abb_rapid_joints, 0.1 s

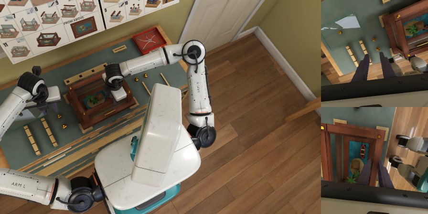R joints 121 15 -113 105 -63 71 164, 388 -28 149, 0 0 -100, -100 -8 0, 21. L joints 124 51 -111 108 -68 90 44, 425 242 211, 1 0 -100, -16 -99 0, 32. Torso joints 383. Base. Camera -20 146 1237, 24 -30 -92, -45 -87 17
T_ROB_R: MoveAbsJ [121.2,15.2,-113.2,104.6,-62.8,70.7,164.0], vmax, fine, tool0;
T_ROB_R: g_MoveTo 21.1;
T_ROB_L: MoveAbsJ [124.5,50.9,-110.8,107.8,-68.4,89.8,43.8], vmax, fine, tool0;
T_ROB_L: g_MoveTo 32.1;
Set_torso [383.3];
Set_base [0.0,0.0,0.0];

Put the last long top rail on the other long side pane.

T_ROB_R: MoveAbsJ [121.4,15.3,-113.0,104.4,-62.5,71.1,163.8], vmax, fine, tool0;
T_ROB_R: g_MoveTo 36.1;
T_ROB_L: MoveAbsJ [122.4,53.7,-110.7,105.8,-72.0,89.6,16.1], vmax, fine, tool0;
